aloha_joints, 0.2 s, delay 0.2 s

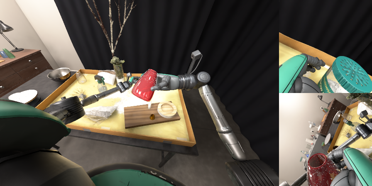R joints 36 12 -32 94 109 -79 45, 345 98 367, -84 54 9, 50 82 -26, 68, tips 16 6 124, 21 87 125, 4 91 126, -12 88 122, -28 85 109. L joints 42 36 -55 59 19 -4 112, 689 231 100, 54 -72 -42, -80 -60 0, 96, tips 15 13 123, 21 -106 124, 4 -106 125, -13 -107 122, -28 -104 102. Torso joints 435. Base. Head 20 44. Camera 79 28 593, 67 25 -70, 34 -94 0
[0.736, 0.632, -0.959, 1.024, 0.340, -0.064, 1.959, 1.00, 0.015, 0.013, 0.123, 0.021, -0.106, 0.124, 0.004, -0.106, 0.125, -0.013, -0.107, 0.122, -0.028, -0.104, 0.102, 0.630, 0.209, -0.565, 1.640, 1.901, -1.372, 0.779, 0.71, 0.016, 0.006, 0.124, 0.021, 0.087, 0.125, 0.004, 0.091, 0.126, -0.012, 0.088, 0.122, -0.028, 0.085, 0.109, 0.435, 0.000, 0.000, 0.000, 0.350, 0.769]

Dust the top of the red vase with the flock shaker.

[0.794, 0.512, -0.972, 0.887, 0.331, -0.055, 1.934, 1.00, 0.015, 0.012, 0.123, 0.021, -0.106, 0.124, 0.004, -0.106, 0.125, -0.013, -0.107, 0.122, -0.028, -0.104, 0.103, 0.629, 0.210, -0.565, 1.641, 1.901, -1.371, 0.779, 0.56, 0.015, 0.028, 0.122, 0.020, 0.074, 0.125, 0.005, 0.082, 0.125, -0.012, 0.084, 0.122, -0.028, 0.085, 0.109, 0.435, 0.000, 0.000, 0.000, 0.349, 0.769]
